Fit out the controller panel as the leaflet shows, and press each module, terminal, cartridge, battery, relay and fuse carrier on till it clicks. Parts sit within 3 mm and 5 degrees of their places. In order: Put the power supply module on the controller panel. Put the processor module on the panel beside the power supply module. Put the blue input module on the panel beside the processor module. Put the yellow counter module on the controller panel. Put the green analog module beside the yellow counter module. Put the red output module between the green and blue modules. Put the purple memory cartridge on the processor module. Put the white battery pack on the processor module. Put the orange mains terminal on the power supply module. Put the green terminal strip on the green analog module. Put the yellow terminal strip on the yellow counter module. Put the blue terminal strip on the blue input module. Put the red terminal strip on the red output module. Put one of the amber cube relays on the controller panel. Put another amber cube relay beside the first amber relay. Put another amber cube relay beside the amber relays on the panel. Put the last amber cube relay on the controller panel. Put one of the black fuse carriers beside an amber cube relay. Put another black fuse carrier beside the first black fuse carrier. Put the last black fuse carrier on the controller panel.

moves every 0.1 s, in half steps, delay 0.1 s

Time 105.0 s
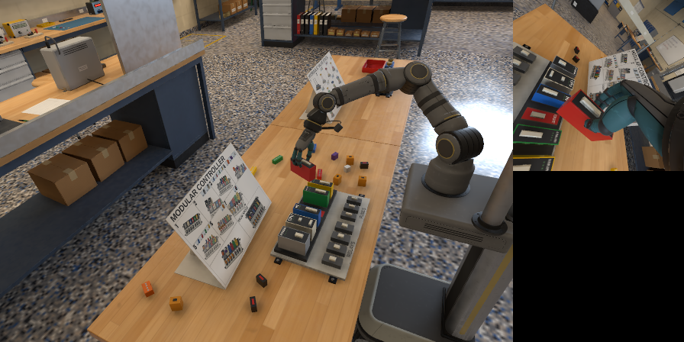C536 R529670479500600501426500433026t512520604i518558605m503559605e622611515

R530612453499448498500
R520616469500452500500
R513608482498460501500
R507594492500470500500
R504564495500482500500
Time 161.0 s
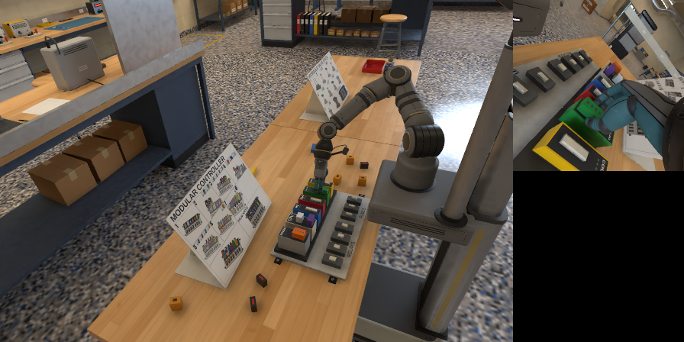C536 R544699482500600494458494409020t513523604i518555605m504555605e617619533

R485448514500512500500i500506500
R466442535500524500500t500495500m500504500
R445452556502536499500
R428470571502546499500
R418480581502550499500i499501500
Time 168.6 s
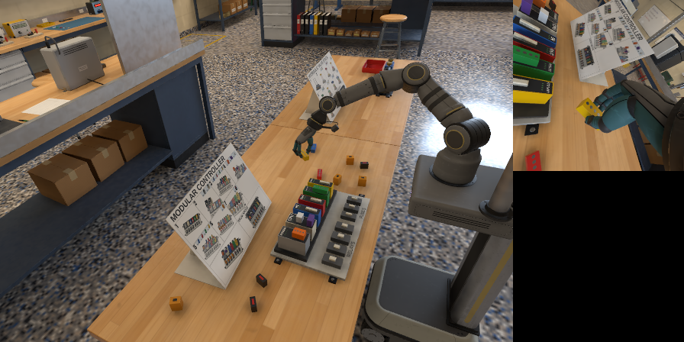C536 R532685522499600501408499461014t514525604i519552605m504552605e629615527

hold
hold
hold
hold
R503500496500498500500
R512500480500486500500
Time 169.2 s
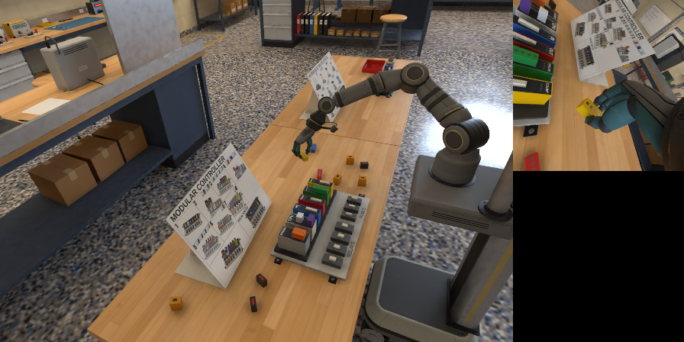C536 R531686521499600501408500461014t514525604i519552605m504552605e629615527

R525502460500472500500
R536504443500458500500
R541506436500452500500
R544506433500450500500
R544504433498450501500
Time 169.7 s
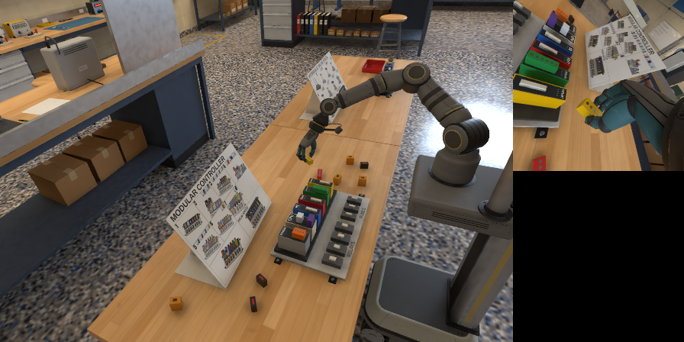C536 R536686513499600501418500443014t514525604i519552605m504552605e631616529

R545504430498450501500
R544504433498450501500
R544506433500450500500
R542510433500452500500
R536524443499458498500
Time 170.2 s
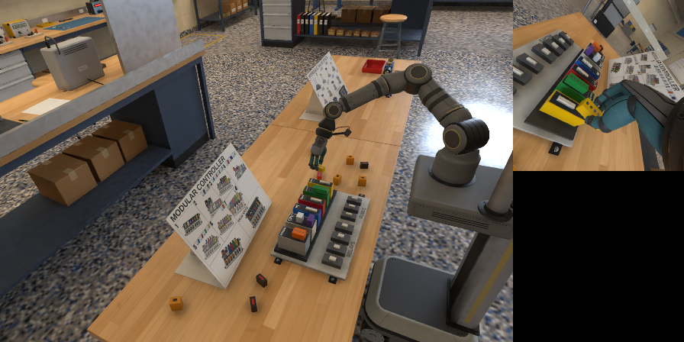C536 R544687501498600500439499421014t514525604i519552605m504552605e633618531

R527536457499466498500
R517532476
hold
R503508496
R502502499498498501500
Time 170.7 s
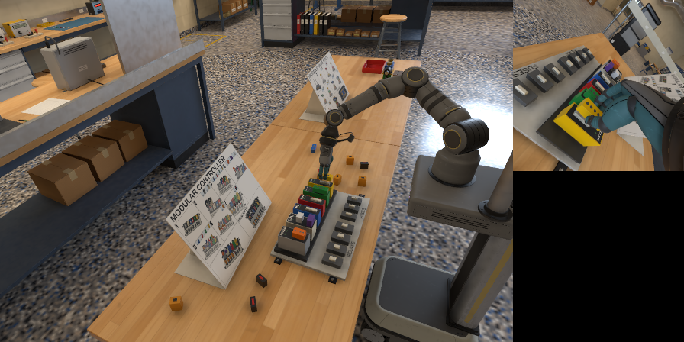C536 R549692493499600500456500410014t514525604i519552605m504552605e632621532

hold
hold
R500500500500500500500
hold
R499510503500496500500
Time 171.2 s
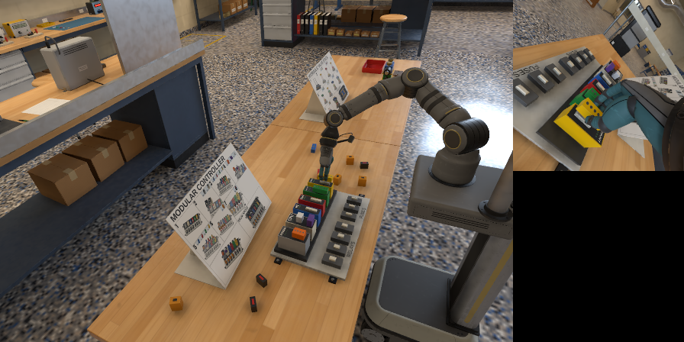C536 R550693493499600499457499410014t514525604i519552605m504552605e632621532

R498520505497492499500
R498526505497492499500
R499528503
R500528500
R500528500
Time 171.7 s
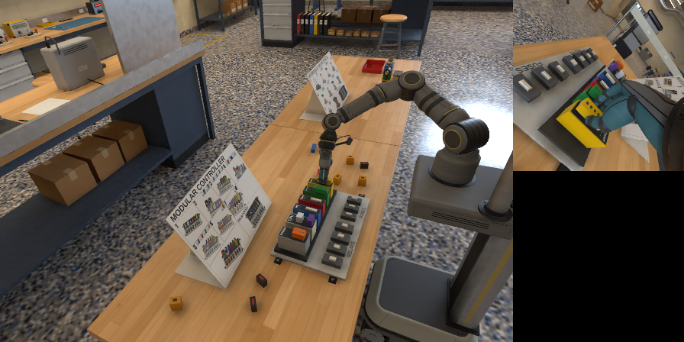C536 R549697493499600498461498408014t514525604i519552605m504552605e630625533

R500528500
R500528500
R500528500
Rt501526490m500492497
hold
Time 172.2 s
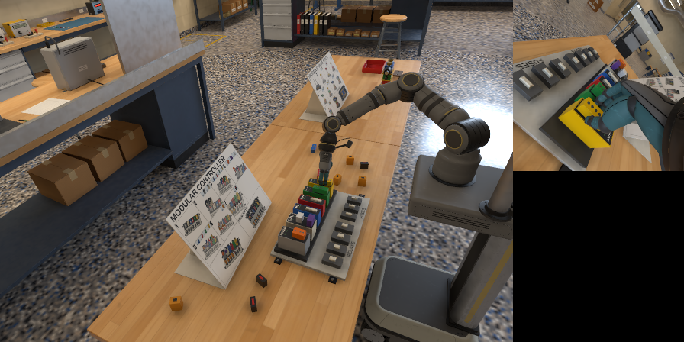C536 R549699493498600498461498408014t514524604i519551605m503551604e629626533

hold
R501510502
R501500502t501520493i499488496m500494498
R500498500t500507499i499496499m500498500
Rt500499500i500501500m500501500
R500500500t500499500
Rt500499500i500502500m500502500
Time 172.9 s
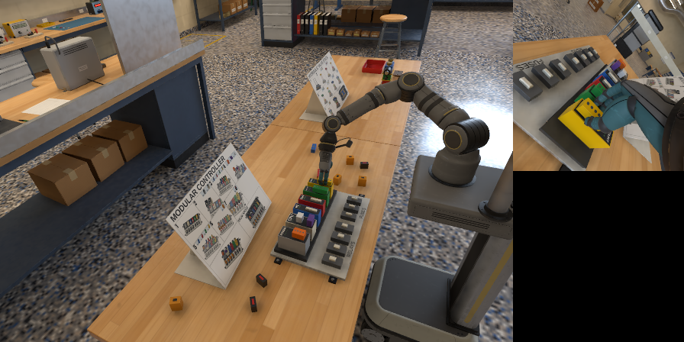C536 R549699493499600498461498408017t514522605i518552605m503552604e630626533

Rt500498500i500502500m500502500
Ri500503500m500503500
hold
Ri500502500m500502500
Ri500502500m500502500
R499494503t499499500i499504500m500504501
R500474509500504500500t499496500i499506500m500507501
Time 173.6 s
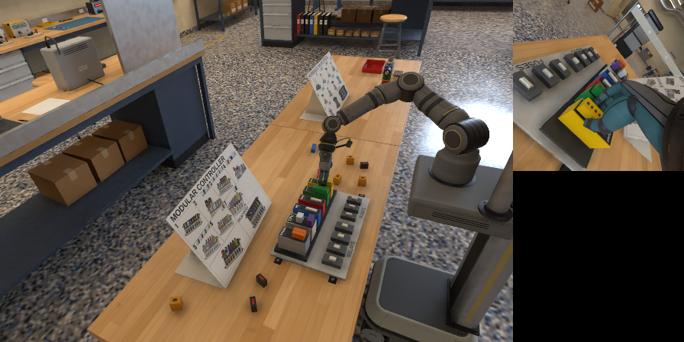C536 R549699493499600498461498408024t514520605i518557605m503556604e630626533

R501450520500510500500
R504444547500522500500e537474506
R504452579500534500500
R505468603500544500500
R505480616500548500500
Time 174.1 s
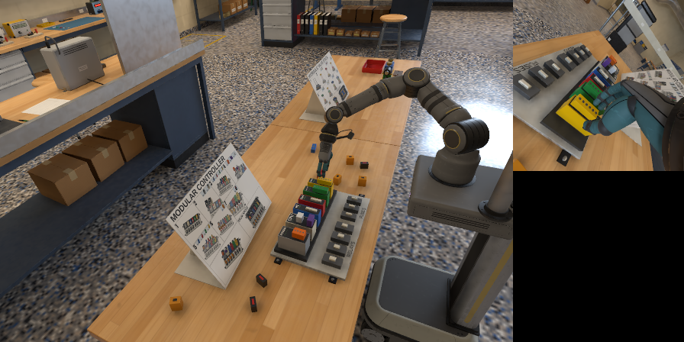C536 R550691501499600498450498413033t513516605i518562605m503563605e634622534

R506488618500550500500
R506492621502552499500
R506496622502552499500
R506498622502552499500
R506502622500552500500
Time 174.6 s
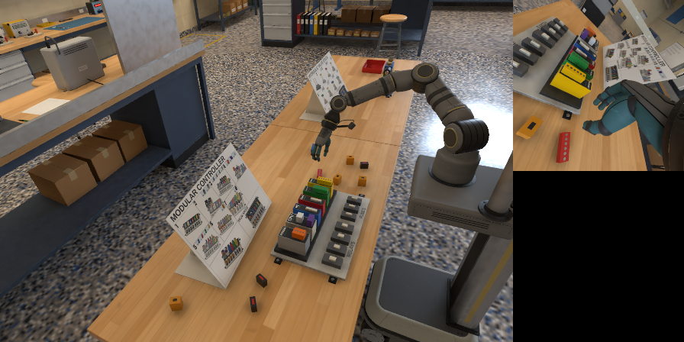C536 R550689523499600499424499435033t513516605i518562605m503563605e642619535

R506504622500550500500
R506506622502550499500
R506508621502550499500
R506512621502552499500
R507516620502552499500
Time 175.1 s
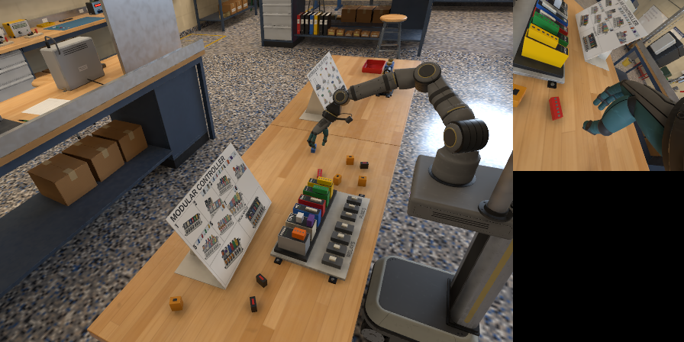C536 R551690549499600500406499467033t513516605i518562605m503563605e645619536

R507520620500552500500
R506524618502550499500
R505528619502550499500
R505536614502550499500
R504548608502552499500
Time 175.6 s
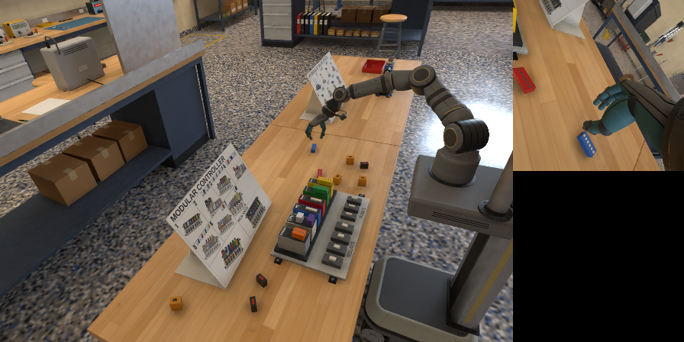C536 R552695572500600500400500500033t513516605i518562605m503563605e641623537

R504560597500550500500
R503570572502542499500
R503574546502532499500
R500556522
R500534509
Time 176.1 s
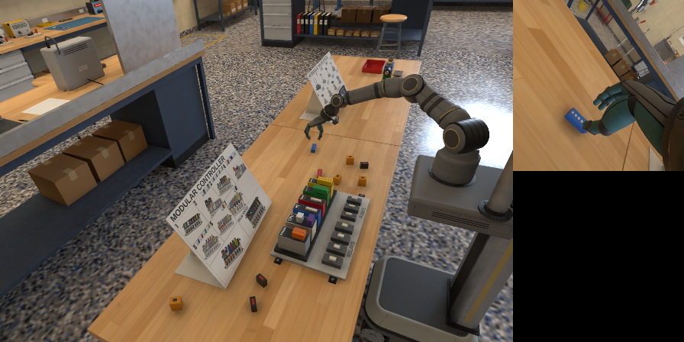C536 R552707586500600500404501526034t513516605i518562605m503563605e636631538

hold
R500504500500502500500
hold
hold
R500522496500504500500
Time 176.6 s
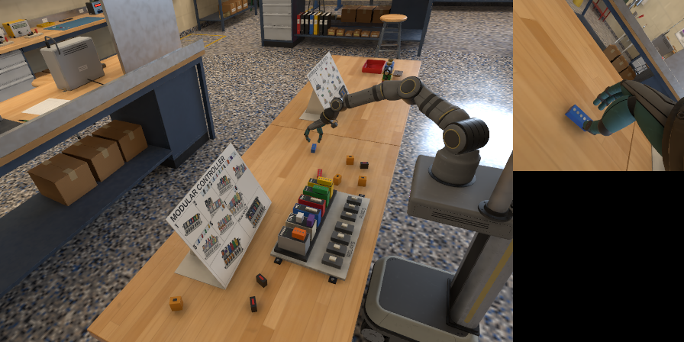C536 R552709586500600500404500528034t513516605i518562605m503563605e635632538

R501544493500506500500
R501556493
R500552496t500504500i500498500m500497500
R502538499501502502500t500506500i500493500m500491500
R502524499t500506500i500489500m500489500
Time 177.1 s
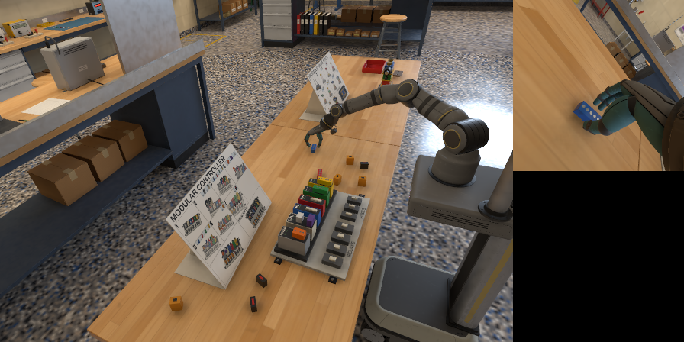C536 R552717585500600500405501531031t513518605i517561605m503561605e634634538

R500512500t500505500i500495500m500494500
Rt500505500i500496500m500496500
R500502500t500500499i501500500m500499500
Rt500509497i500494498m501496498
Rt502519494i499488496m501493497
Rt502526490i499484494m501491496
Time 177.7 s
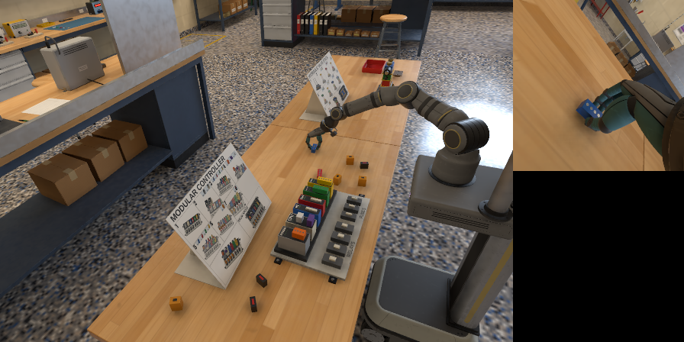C536 R552719585500600500405500531015t513524604i517552605m504552605e634636538

Rm500491496
Ri499484494m500490496
R500496500
R498470496500494500500t503524490
R498438487500488500500e519470502
R493408463500476500500
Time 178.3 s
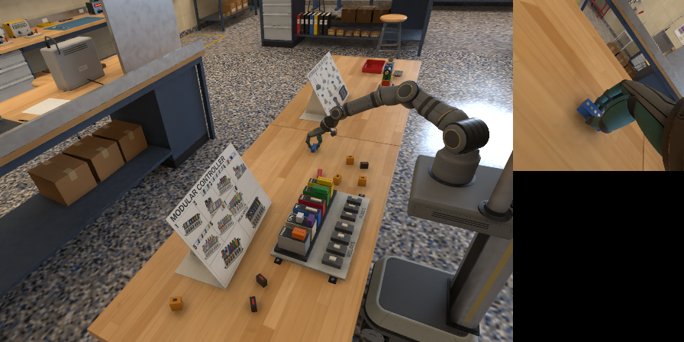C536 R552716585500600500404500529014t514525604i516552605m503552605e635634538

R489394434500466500500
R482398404500458500500
R479408380500454500500
R476426364500452500500
R476438357500452500500t501524490i501483493
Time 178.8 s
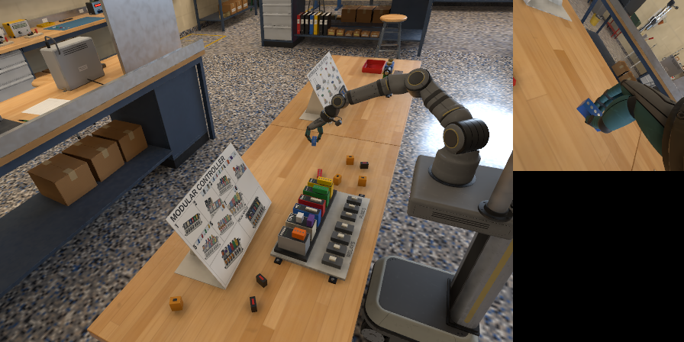C536 R550699570499600501400499507014t514525604i516552605m503551605e640624537

R475450351498452501500
R474458347497454499500
R473464345498454501500
R472470344500452500500
R473474345500452500500
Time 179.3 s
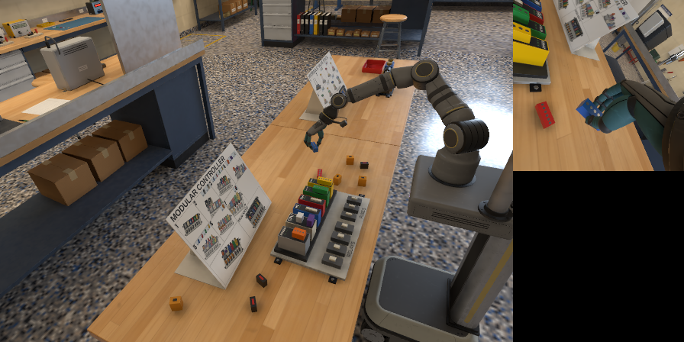C536 R545690539499600500404499473014t514525604i519552605m504552605e641614532

R473478345500452500500e475492486
R473482345498454501500
R473484345498454501500
R474488343498454501500
R474490343500452500500
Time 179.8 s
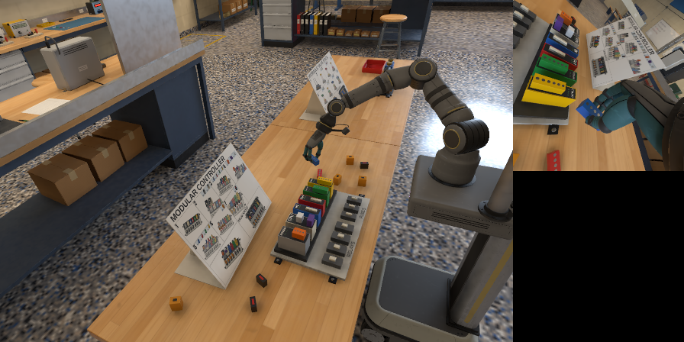C536 R540686509499600500416499445014t514525604i519552605m504552605e634613528

R474494343500452500500
R473496345498452501500
R475500345498454501500
R474504347498454501500
R475510349500456500500
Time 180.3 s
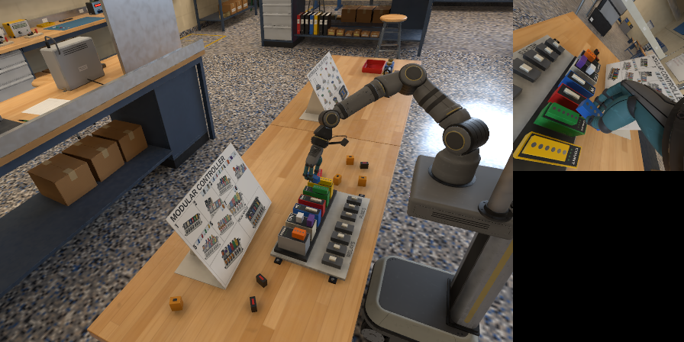C536 R535686479499600500438499422014t514525604i519552605m504552605e622615522

R475516358500458500500
R480532387500464500500
R488542419498474501500
R495538455498484501500
hold
